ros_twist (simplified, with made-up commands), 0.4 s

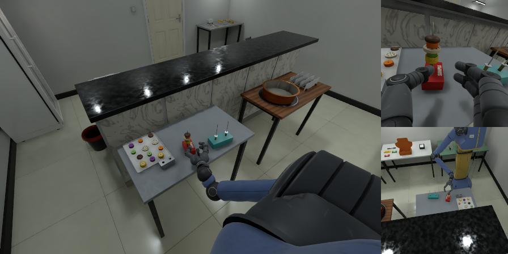R 680 -545 105, 84 -47 -27, -47 -88 8, 46, tips 0 -35 177, 15 33 178, -15 33 178. Base. Head -38 42. Camera 118 -61 956, 58 -46 -67, -62 -78 0

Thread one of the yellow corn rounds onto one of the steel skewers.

twist: {linear: {x: 0.071, y: 0.219, z: 0.008}, angular: {x: 0.06, y: 0.33, z: 0.14}}
gripper: {position: 0.046}
thumb: {thumb_x: 0.000, thumb_y: 0.000, thumb_z: 0.000}
index: {index_x: 0.000, index_y: 0.000, index_z: 0.000}
middle: {middle_x: 0.000, middle_y: 0.000, middle_z: 0.000}
cmd_vel: {linear: {x: 0.000, y: 0.000}, angular: {z: 0.000}}
head: {pan: 0.00, tilt: 0.00}
